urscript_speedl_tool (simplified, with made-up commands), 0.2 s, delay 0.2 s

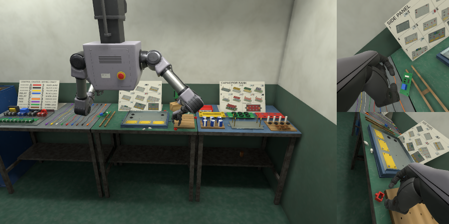R 57 765 1521, -4 100 2, -71 -4 70, 17, tips 15 24 124, 22 68 125, 5 43 74, -11 40 66, -27 38 59. L -589 592 1728, 0 100 0, -6 0 -100, 9, tips 15 -30 108, 22 -63 110, 5 -44 74, -11 -40 66, -27 -38 59. Base. Camera 1599, 0 40 92, 100 1 0

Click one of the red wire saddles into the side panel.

right: speedl(in_tool([0.017, -0.001, 0.065, -0.02, -0.01, 0.02]), a=5)
right: rq_move(211)
right: set_thumb([0.000, 0.000, 0.000])
right: set_index([0.000, 0.000, 0.000])
right: set_middle([0.000, 0.000, 0.000])
right: set_ring([0.000, 0.000, 0.000])
right: set_little([0.000, 0.000, 0.000])
left: speedl(in_tool([0.000, 0.000, 0.000, 0.00, 0.00, 0.00]), a=5)
left: rq_move(232)
left: set_thumb([0.000, 0.000, 0.000])
left: set_index([0.000, 0.000, 0.000])
left: set_middle([0.000, 0.000, 0.000])
left: set_ring([0.000, 0.000, 0.000])
left: set_little([0.000, 0.000, 0.000])
set_base([0.000, 0.000, 0.00])
